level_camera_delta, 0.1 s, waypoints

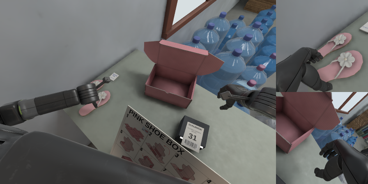R 370 505 284, 0 100 4, 21 -4 98, 41, tips 15 19 124, 21 74 125, 4 75 125, -13 75 122, -27 77 109. L -256 605 347, 0 100 1, 75 1 -66, 78, tips 15 0 125, 21 -93 125, 4 -93 125, -12 -93 122, -27 -91 108. Base. Head 17 56. Camera 667, 0 83 55, 100 0 0

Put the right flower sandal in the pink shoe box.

R500500500500500500499t500500500m500499500r501500499l500500500 L500504500500501500499t500500500i500500500m500500500r500500500l499497499 B500500501 E501497
